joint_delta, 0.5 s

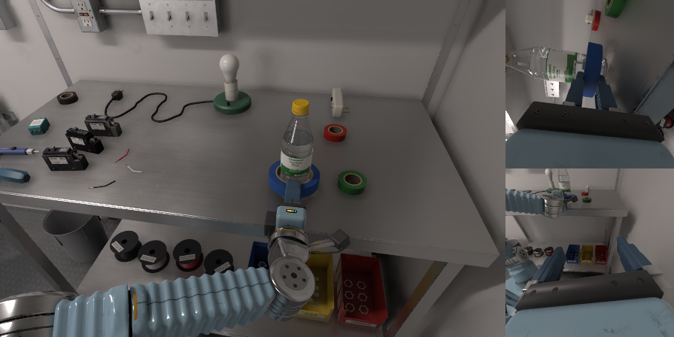R joints 16 -43 -19 115 48 86 86, 242 -293 971, 65 73 -21, 76 -63 17, 94. L joints 65 -34 89 117 103 -61 17, 466 187 937, 69 72 -9, -6 -6 -100, 24. Torso joints 247. Camera 156 -131 1382, 42 63 -65, 82 -57 -3

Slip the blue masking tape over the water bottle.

L503503506503511500499515
